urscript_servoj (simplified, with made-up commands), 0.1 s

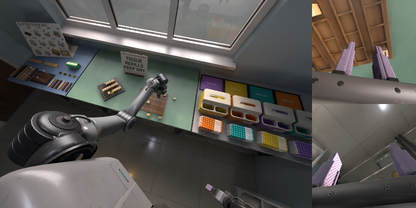R joints 8 71 -40 118 -71 -31 121, 280 -370 887, 0 0 -100, 0 100 0, 94. L joints 20 3 14 73 -28 -94 -73, 537 323 864, 0 1 -100, 100 5 0, 36. Torso joints 543. Base. Head 45 66. Camera 202 42 1653, 29 29 -91, 71 -71 0
right: servoj([0.1459, 1.2347, -0.7053, 2.0573, -1.2320, -0.5484, 2.1069])
right: rq_move(0)
left: servoj([0.3559, 0.0595, 0.2358, 1.2765, -0.4932, -1.6453, -1.2704])
left: rq_move(158)
set_torso([0.543])
set_base([0.000, 0.000, 0.0000])
set_head([0.7851, 1.1514])

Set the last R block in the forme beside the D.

right: servoj([0.1451, 1.2347, -0.7053, 2.0560, -1.2301, -0.5477, 2.1050])
left: servoj([0.4638, 0.0486, 0.1090, 1.1240, -0.4006, -1.5868, -1.4054])
set_base([0.000, 0.000, -0.0001])
set_head([0.7838, 1.1516])
